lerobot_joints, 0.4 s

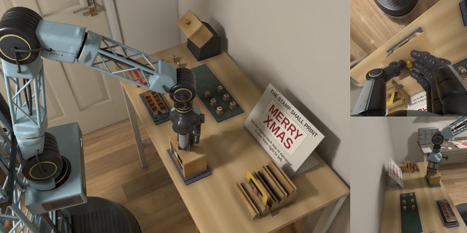R joints -10 9 -20 115 4 56 -76, 581 -75 137, 1 0 -100, 43 90 0, 17, tips 0 -20 176, 30 13 177, 0 20 179, -30 14 177. Torso joints 405. Base. Camera 436 -848 1163, 9 66 -75, 97 -22 -7
{"j1.pos": -10.3, "j2.pos": 9.0, "j3.pos": -20.3, "j4.pos": 115.1, "j5.pos": 3.8, "j6.pos": 56.2, "j7.pos": -76.4, "grip.pos": 11, "thumb_x.pos": 0.0, "thumb_y.pos": -19.6, "thumb_z.pos": 175.7, "index_x.pos": 30.3, "index_y.pos": 12.6, "index_z.pos": 177.1, "middle_x.pos": 0.0, "middle_y.pos": 20.4, "middle_z.pos": 179.2, "ring_x.pos": -30.3, "ring_y.pos": 14.3, "ring_z.pos": 177.4, "t1.pos": 405.2, "forward.pos": 0.0, "left.pos": 0.0, "turn_left.pos": 0.0}

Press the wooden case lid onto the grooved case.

{"j1.pos": -10.2, "j2.pos": 9.1, "j3.pos": -20.3, "j4.pos": 115.2, "j5.pos": 3.8, "j6.pos": 56.0, "j7.pos": -76.4, "grip.pos": 12, "thumb_x.pos": 0.0, "thumb_y.pos": -20.7, "thumb_z.pos": 175.8, "index_x.pos": 30.3, "index_y.pos": 13.8, "index_z.pos": 177.1, "middle_x.pos": 0.0, "middle_y.pos": 21.5, "middle_z.pos": 179.2, "ring_x.pos": -30.3, "ring_y.pos": 14.6, "ring_z.pos": 177.5, "t1.pos": 405.3, "forward.pos": 0.0, "left.pos": 0.0, "turn_left.pos": 0.0}
